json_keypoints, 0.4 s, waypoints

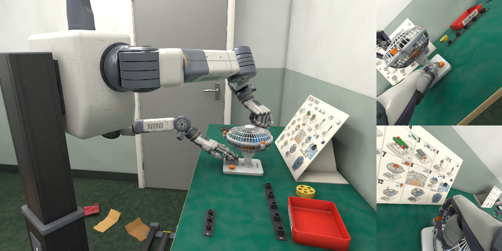R 671 -263 1019, 0 -7 -100, -4 -100 7, 2, tips 17 34 106, 20 58 108, 6 45 62, -10 43 56, -22 42 51. L 502 -126 873, 9 -16 -98, -39 90 -18, 30, tips 56 -104 74, 26 -143 97, 4 -155 100, -18 -145 98, -40 -122 85. Base. Camera -334 -716 1356, 72 63 -29, 65 -76 -1
{"right": {"points": [670.6, -254.1, 1138.9, 671.2, -251.8, 1018.4, 670.3, -274.0, 1020.0], "thumb": [17.3, 34.1, 105.9], "index": [19.7, 58.0, 107.7], "middle": [6.1, 44.7, 62.4], "ring": [-10.0, 43.1, 55.7], "little": [-22.0, 42.0, 50.8]}, "left": {"points": [491.5, -106.5, 990.7, 492.0, -103.4, 868.1, 511.5, -148.7, 877.3], "thumb": [55.9, -103.6, 74.5], "index": [26.5, -143.0, 97.1], "middle": [4.1, -154.6, 100.2], "ring": [-17.8, -144.7, 97.9], "little": [-39.5, -122.5, 85.0]}, "base": [0.0, 0.0, 0.000]}

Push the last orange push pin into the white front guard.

{"right": {"points": [675.5, -255.5, 1127.9, 675.1, -254.0, 1007.5, 674.4, -273.9, 1008.9], "thumb": [21.3, 56.1, 92.8], "index": [23.2, 36.0, 91.7], "middle": [6.1, 44.8, 62.3], "ring": [-10.4, 42.5, 56.0], "little": [-21.3, 41.2, 51.5]}, "left": {"points": [498.0, -114.2, 961.1, 491.2, -101.4, 840.7, 505.1, -133.9, 841.6], "thumb": [56.0, -103.6, 74.5], "index": [26.6, -132.2, 108.1], "middle": [6.0, -124.7, 124.2], "ring": [-16.7, -139.9, 102.8], "little": [-39.8, -123.3, 85.3]}}
